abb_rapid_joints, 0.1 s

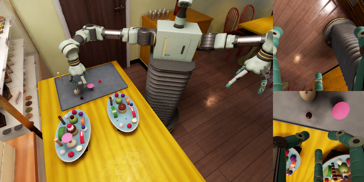R joints 92 92 -85 96 -122 112 38, 357 -578 139, 8 8 -99, -33 94 5, 44, tips 0 -29 147, 26 15 147, -26 15 147. L joints 130 58 -102 111 -109 129 -62, 392 310 311, 0 0 -100, 35 -94 0, 142, tips 0 82 147, 71 -41 147, -71 -41 147. Torso joints 333. Base. Camera 939 -186 766, -67 -4 -74, -11 99 4
T_ROB_R: MoveAbsJ [92.0,91.9,-84.9,95.5,-122.0,112.3,37.8], vmax, fine, tool0;
T_ROB_R: g_MoveTo 43.7;
T_ROB_R: Set_thumb [0.0,-29.4,146.8];
T_ROB_R: Set_index [25.9,15.2,146.9];
T_ROB_R: Set_middle [-26.1,15.2,147.0];
T_ROB_L: MoveAbsJ [130.0,58.5,-101.9,111.4,-109.1,129.4,-62.0], vmax, fine, tool0;
T_ROB_L: g_MoveTo 142.1;
T_ROB_L: Set_thumb [0.0,82.0,146.6];
T_ROB_L: Set_index [71.1,-41.0,146.5];
T_ROB_L: Set_middle [-71.1,-41.0,146.5];
Set_torso [333.2];
Set_base [0.0,0.0,0.0];

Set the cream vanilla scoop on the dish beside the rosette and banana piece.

T_ROB_R: MoveAbsJ [89.0,94.3,-86.7,85.5,-118.0,106.8,29.4], vmax, fine, tool0;
T_ROB_R: g_MoveTo 43.5;
T_ROB_R: Set_thumb [0.0,-30.1,146.7];
T_ROB_R: Set_index [26.0,15.3,147.1];
T_ROB_R: Set_middle [-25.8,15.1,147.0];
Set_base [0.1,0.2,0.0];
